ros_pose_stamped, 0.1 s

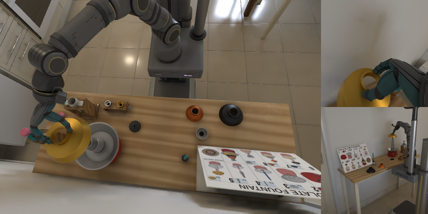R 580 -271 358, 44 25 -86, 56 -83 5, 50, tips 12 8 105, 17 71 105, 3 71 105. Base. Camera 642 74 823, -33 -11 -94, -8 99 -8
pose: {position: {x: 0.5796, y: -0.2709, z: 0.3578}, orientation: {x: -0.920, y: -0.290, z: -0.257, w: 0.054}}
gripper: {position: 0.0499}
thumb: {thumb_x: 0.0118, thumb_y: 0.0082, thumb_z: 0.1046}
index: {index_x: 0.0170, index_y: 0.0708, index_z: 0.1055}
middle: {middle_x: 0.0033, middle_y: 0.0706, middle_z: 0.1051}
base: {forward: 0.0000, left: 0.0000, turn_left: 0.000}

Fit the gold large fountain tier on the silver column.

pose: {position: {x: 0.5772, y: -0.2709, z: 0.3334}, orientation: {x: -0.923, y: -0.291, z: -0.246, w: 0.049}}
gripper: {position: 0.0350}
thumb: {thumb_x: 0.0128, thumb_y: 0.0275, thumb_z: 0.1024}
index: {index_x: 0.0170, index_y: 0.0586, index_z: 0.1045}
middle: {middle_x: 0.0032, middle_y: 0.0639, middle_z: 0.1043}
base: {forward: 0.0001, left: 0.0000, turn_left: 0.000}
